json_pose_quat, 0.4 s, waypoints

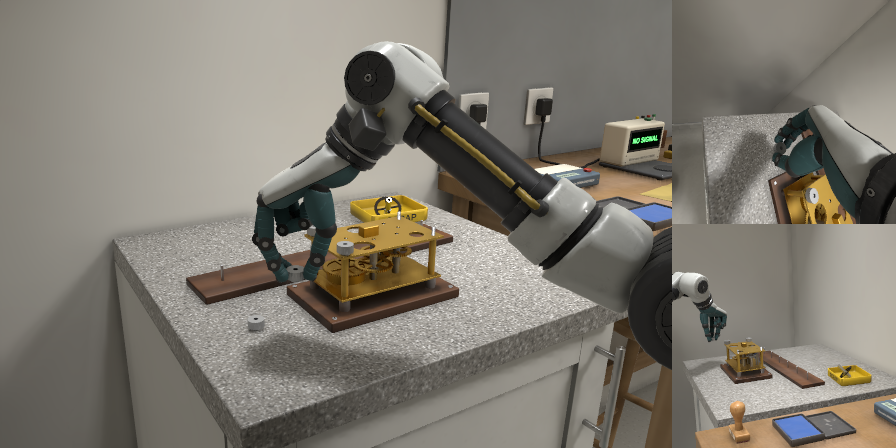R 524 -198 972, 1 0 -100, 95 31 1, 13, tips 15 31 124, 24 59 126, 6 59 125, -10 41 58, -22 40 53. Base. Camera 200 306 1227, 45 -83 -32, -88 -48 0
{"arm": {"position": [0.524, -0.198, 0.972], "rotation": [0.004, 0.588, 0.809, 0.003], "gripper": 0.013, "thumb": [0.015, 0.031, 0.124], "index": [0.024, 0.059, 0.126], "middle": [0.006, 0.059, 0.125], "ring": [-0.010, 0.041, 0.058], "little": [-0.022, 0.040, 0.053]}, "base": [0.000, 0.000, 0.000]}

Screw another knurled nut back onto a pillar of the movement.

{"arm": {"position": [0.504, -0.249, 0.997], "rotation": [0.000, 0.462, 0.887, 0.001], "gripper": 0.000, "thumb": [0.016, 0.039, 0.122], "index": [0.023, 0.055, 0.125], "middle": [0.006, 0.055, 0.124], "ring": [-0.011, 0.041, 0.058], "little": [-0.021, 0.041, 0.052]}}
